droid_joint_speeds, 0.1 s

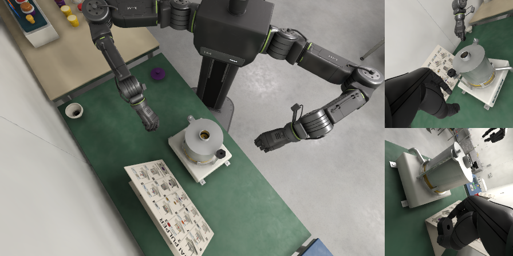R joints 104 67 -119 118 91 -33 -37, 486 -203 964, 33 -8 -94, 22 98 0, 20, tips 12 17 104, 12 61 105, 5 38 53, -9 36 47, -18 35 43. L joints 113 73 -101 113 113 -62 -21, 459 237 1103, 0 0 -100, -50 87 0, 12, tips 13 -22 105, 13 -57 105, 5 -37 62, -9 -34 55, -18 -32 50. Torso joints 736. Base. Camera 775 11 1844, -36 -4 -93, -30 95 7

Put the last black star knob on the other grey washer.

[0.42, -0.26, 0.03, 0.31, 0.18, -0.16, 0.24, 0.94, 0.000, 0.000, 0.000, 0.000, 0.000, 0.000, 0.000, 0.000, 0.000, 0.000, 0.000, 0.000, 0.000, 0.000, 0.000, 0.00, 0.00, 0.00, 0.00, 0.00, -0.01, 0.00, 0.86, 0.000, 0.000, 0.000, 0.000, 0.000, 0.000, 0.000, 0.000, 0.000, 0.000, 0.000, 0.000, 0.000, 0.000, 0.000, -0.003, 0.000, 0.000, 0.00]
